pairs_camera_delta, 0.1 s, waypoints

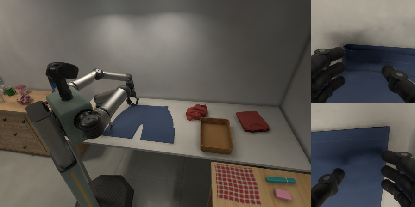R -423 218 1582, 6 82 58, -98 -7 21, 50, tips 0 -35 145, 23 33 147, 0 33 147, -23 33 147. L -231 -9 1869, 8 81 58, 98 6 -21, 50, tips 0 35 145, 23 -33 147, 0 -33 147, -23 -33 147. Base. Camera 1108, -7 -81 -58

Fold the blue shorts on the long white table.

R: position x=+1 y=+6 z=+4 rotation rx=+0.1 ry=+0.3 rz=+0.1 grip=+1 thumb thumb_x=+0 thumb_y=+0 thumb_z=+0 index index_x=+0 index_y=-1 index_z=+0 middle middle_x=+0 middle_y=-1 middle_z=+0 ring ring_x=+0 ring_y=-1 ring_z=+0 | L: position x=+2 y=+6 z=+4 rotation rx=-0.2 ry=-0.2 rz=+0.3 grip=-1 thumb thumb_x=+0 thumb_y=+0 thumb_z=+0 index index_x=+0 index_y=+0 index_z=+0 middle middle_x=+0 middle_y=+0 middle_z=+0 ring ring_x=+0 ring_y=+0 ring_z=+0 | base forward=+0 left=+0 turn_left=+0.0
